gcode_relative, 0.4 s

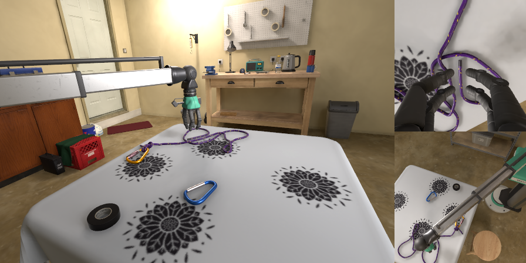R 543 960 777, 0 0 -100, -79 62 0, 20, tips 18 -18 146, 18 18 147, -18 18 147, -18 -18 147. Camera 959 167 1072, -41 84 -34, 90 42 -5

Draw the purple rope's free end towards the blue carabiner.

G91 G1 X0.0 Y-0.3 Z-28.2 A0.0 B0.0 C0.0 S20.3
